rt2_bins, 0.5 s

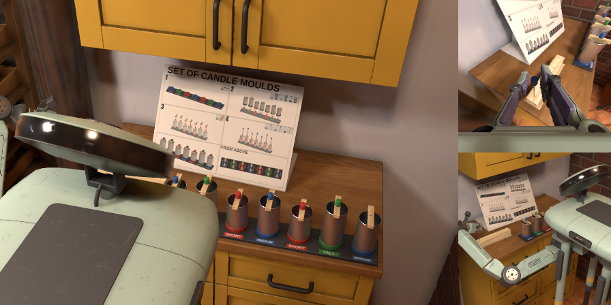R 633 291 142, 43 -77 -48, -86 -50 4, 22. Camera -478 -339 1017, 78 16 -60, 22 -97 3

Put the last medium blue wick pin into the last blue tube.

0 128 128 128 128 128 128 241
